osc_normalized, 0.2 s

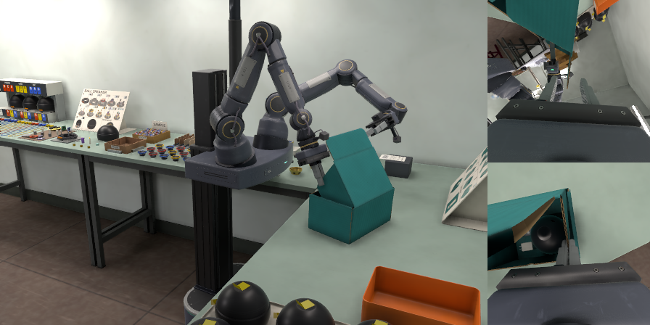R 442 -192 960, 43 -11 -89, -32 -95 -4, 1. L 526 55 1088, -16 -97 -18, 82 -23 53, 45. Base. Camera 958 -1512 1475, -51 81 -30, 85 53 -1

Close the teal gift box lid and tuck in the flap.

[0.000, 0.000, 0.000, 0.000, 0.000, 0.000, 1.00, -0.019, -0.116, -0.020, -0.006, -0.005, 0.005, 0.91, 0.000, 0.000, 0.000]
